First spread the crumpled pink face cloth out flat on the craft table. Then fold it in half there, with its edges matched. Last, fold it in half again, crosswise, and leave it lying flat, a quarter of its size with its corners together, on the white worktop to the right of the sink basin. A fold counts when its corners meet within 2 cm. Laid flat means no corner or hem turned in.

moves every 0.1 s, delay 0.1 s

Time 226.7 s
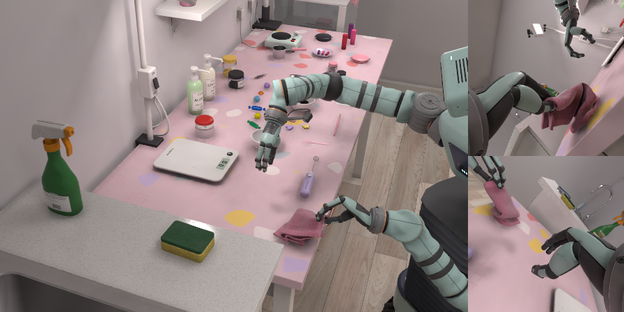C534 R525705544492598484454483413036t513515604i518564605m503564605e579687629 L555708497412547498546585476001t510471606i515456606m502458606e654751465

L495469504500497499500
L497468503
L498469502500498500500t502476492e482480500
L498469501500498500500e483480501
L498469501500498500500t501476491e484482504
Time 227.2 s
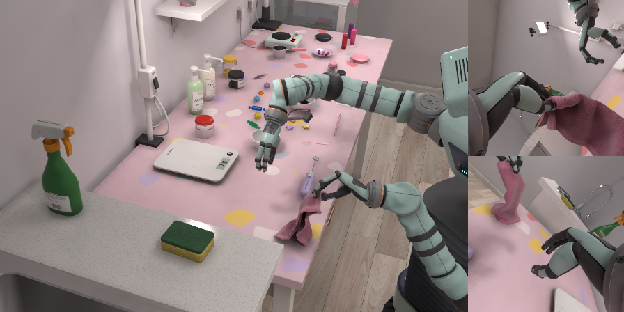C534 R525705544492598484454483413036t513515604i518564605m503564605e579687629 L552693499413548494548585478000t514471606i521458606m503459605e645743467

L499471501500498501500t501476491i495512495m501507497e486483504
L500476501500498501500
L500481500m502508497
L500488500t502475491i496514494
hold
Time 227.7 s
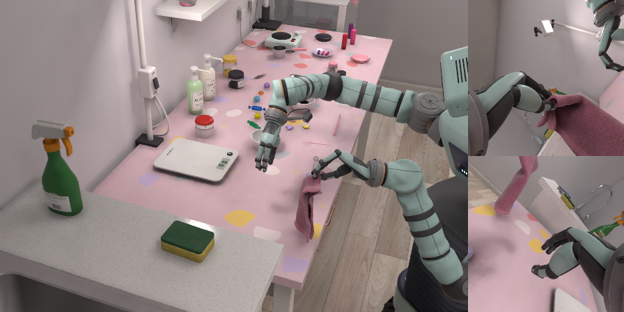C534 R525705544492598484454483413036t513515604i518564605m503564605e579687629 L551679500413548491549585479000t513470606i520457606m504460606e637733469

hold
L502498500
hold
hold
hold
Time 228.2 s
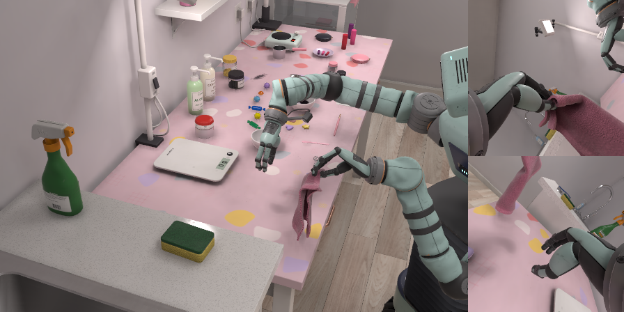C534 R525705544492598484454483413036t513515604i518564605m503564605e579687629 L551679500413548491549585479000t514470606i521457606m505459606e637733469

hold
hold
hold
hold
hold
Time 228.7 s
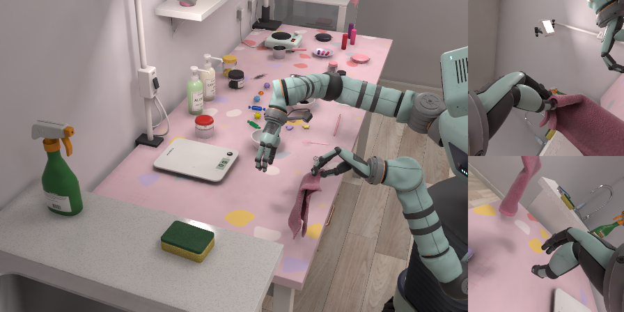C534 R525705544492598484454483413036t513515604i518564605m503564605e579687629 L551679500413548491548585479000t514470606i521457606m505459606e637733469

hold
hold
hold
hold
hold
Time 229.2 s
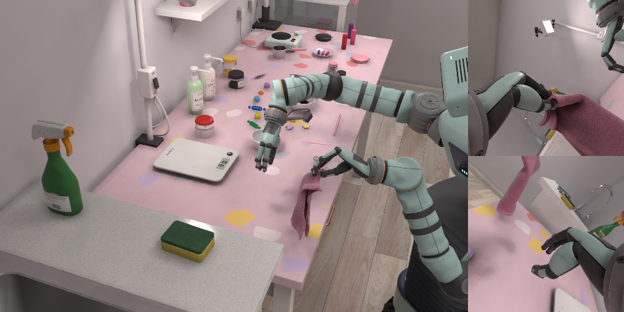C534 R525705544492598484454483413036t513515604i518564605m503564605e579687629 L551679500413548491548585479000t514470606i521457606m505459606e637733469

hold
hold
hold
hold
hold
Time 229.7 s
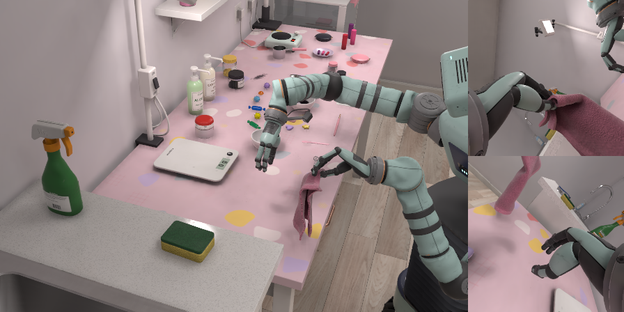C534 R525705544492598484454483413036t513515604i518564605m503564605e579687629 L551679500413548491548585479000t514470606i521457606m505459606e637733469

hold
hold
hold
hold
hold
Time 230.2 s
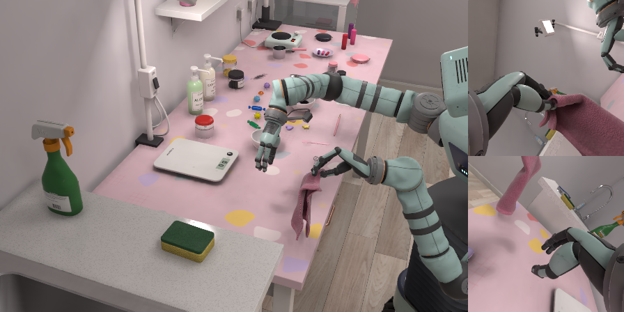C534 R525705544492598484454483413036t513515604i518564605m503564605e579687629 L551679500413548491548585479000t514470606i521457606m505459606e637733469

hold
hold
hold
hold
hold
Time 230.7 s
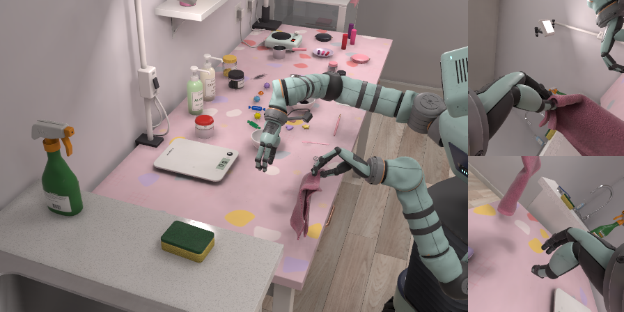C534 R525705544492598484454483413036t513515604i518564605m503564605e579687629 L551679500413548491548585479000t514470606i521457606m505459606e637733469

hold
hold
hold
hold
hold
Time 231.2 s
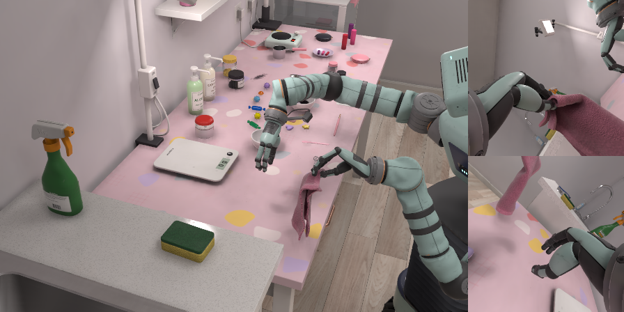C534 R525705544492598484454483413036t513515604i518564605m503564605e579687629 L551679500413548491548585479000t514470606i521457606m505459606e637733469

hold
hold
hold
hold
hold
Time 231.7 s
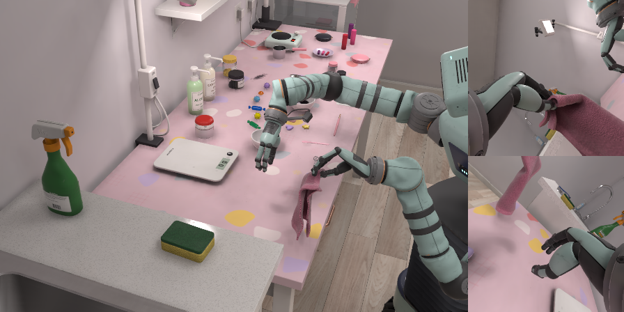C534 R525705544492598484454483413036t513515604i518564605m503564605e579687629 L551679500413548491548585479000t514470606i521457606m505459606e637733469

hold
hold
hold
L505489491500499500500
L508480482
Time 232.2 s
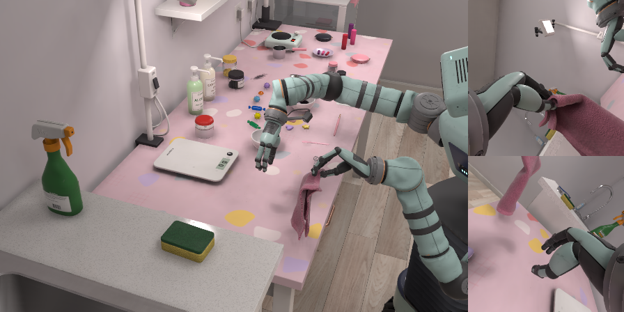C534 R525705544492598484454483413036t513515604i518564605m503564605e579687629 L551678499413548491549585479000t514470606i521457606m505459606e637733468

L510474477
L511472474500499500500
L509473472
L506476470500499501500
L502480466
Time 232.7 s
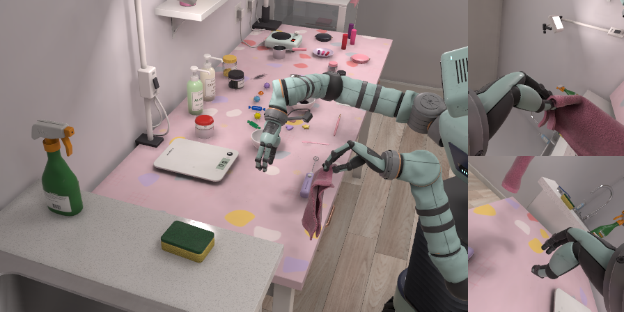C534 R525705544492598484454483413036t513515604i518564605m503564605e579687629 L555666487413548490549585480000t514470606i521457606m505459606e637725461

L499483464501499501500
L497485463501499502500
L497486463
L496487463500499501500
L495488463500499502500
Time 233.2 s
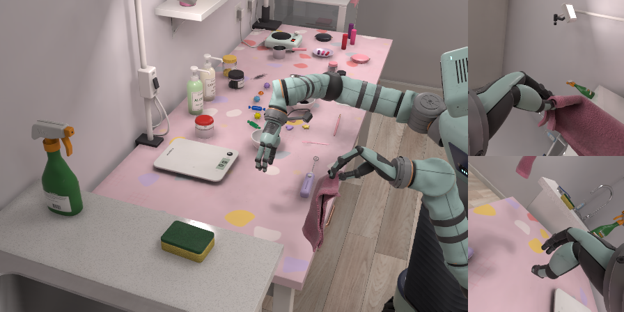C534 R525705544492598484454483413036t513515604i518564605m503564605e579687629 L554658467412546489548586481000t514470606i521457606m505459606e641717451

L492491464501499502500
L488495464501499502500
L485497465
L483498468501500502500
L478499477501499503500
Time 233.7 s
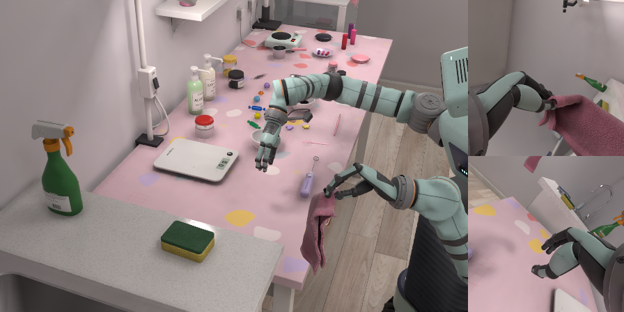C534 R525705544492598484454483413036t513515604i518564605m503564605e579687629 L548654447411544489546587482000t514470606i521457606m505459607e643711445

L473499486501498503500
L468499498501498502500
L467498506500498502500
L471498511500498503500
L477499512
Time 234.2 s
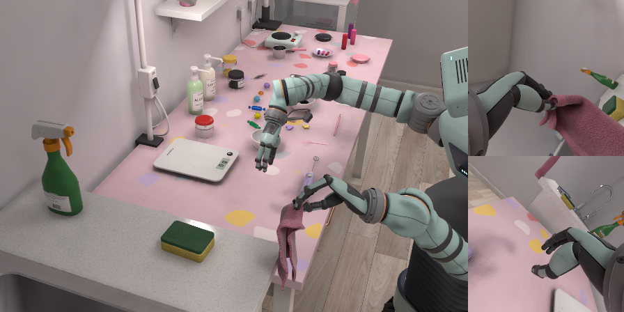C534 R525705544492598485454483413036t513515604i518564605m503564605e579687629 L529654440409540487542590485000t514470606i521457606m505459607e635700453

L483498510500499501500
L488498507500499501500
L495498505
hold
hold
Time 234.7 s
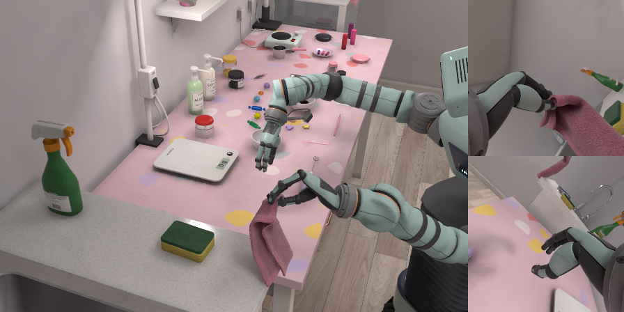C534 R525705544492598484454483413036t513515604i518564605m503564605e579687629 L521654444409539486540590486000t514470606i521457606m505459607e632695458

L503499501
hold
hold
hold
L498499503
L493499505501499501500
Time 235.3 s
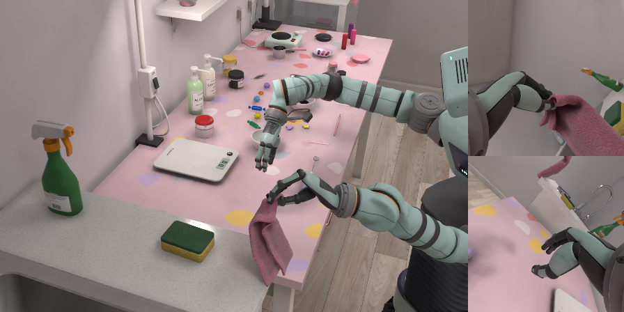C534 R525705544492598484454483413036t513515604i518564605m503564605e579687629 L521654444409539486540590486000t514470606i521457606m505459607e632695458

L492500507
L493501507500499500500
L494503505500499500500
L496505505500499501500
L497506504500498502500
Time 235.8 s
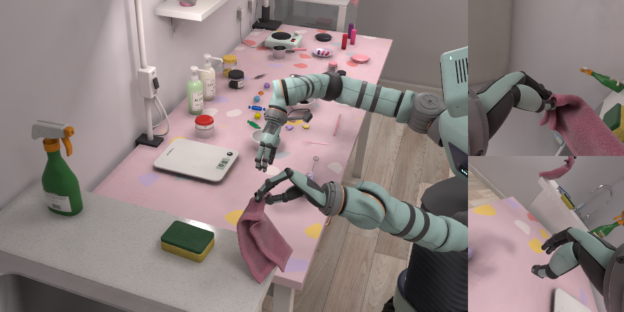C534 R525705544492598484454483413036t513515604i518564605m503564605e579687629 L514656446409538485540591487000t514470606i521457606m505459607e629690464

L498506504
hold
hold
hold
hold
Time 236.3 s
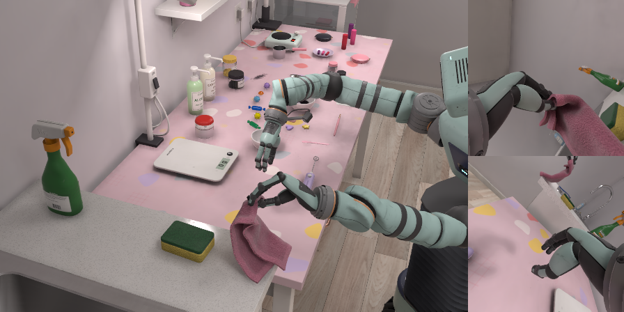C534 R525705544492598484454483413036t513515604i518564605m503564605e579687629 L512658447408537484539591487000t514470606i521457606m505459607e628689466

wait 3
L512489500500501498500
L520479499499501497500
L526475500499502496500
L530475502499502495500
L531477507498502496500
